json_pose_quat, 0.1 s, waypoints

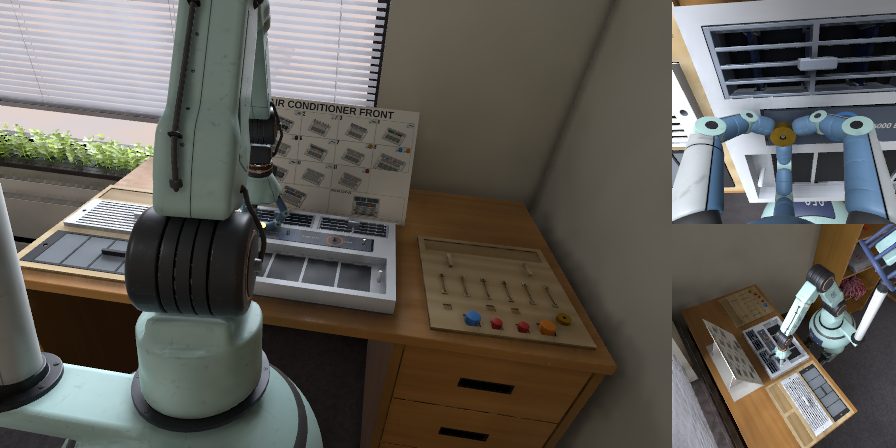R 369 58 42, -1 0 -100, -54 -84 0, 21, tips 0 -20 133, 17 9 132, -15 9 132. Base. Camera -364 -177 562, 84 7 -54, 13 -99 7
{"arm": {"position": [0.369, 0.058, 0.042], "rotation": [0.000, -0.960, 0.280, 0.005], "gripper": 0.021, "thumb": [0.000, -0.020, 0.133], "index": [0.017, 0.009, 0.132], "middle": [-0.015, 0.009, 0.132]}, "base": [0.000, 0.000, 0.000]}

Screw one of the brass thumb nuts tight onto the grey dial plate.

{"arm": {"position": [0.368, 0.059, 0.042], "rotation": [0.000, -0.852, 0.523, 0.001], "gripper": 0.006, "thumb": [0.000, -0.019, 0.132], "index": [0.014, 0.008, 0.131], "middle": [-0.014, 0.008, 0.131]}, "base": [0.001, 0.000, 0.001]}
